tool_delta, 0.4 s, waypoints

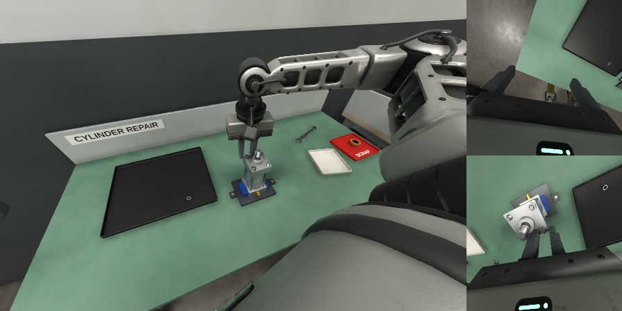R 40 318 329, 0 100 0, -99 0 -16, 21. L -409 223 77, 0 100 0, 84 0 54, 110. Base. Head -33 45. Camera 476, 0 71 71, 100 0 0

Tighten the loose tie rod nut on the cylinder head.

R502504500500500401506 L500500500 B500500500 E501500
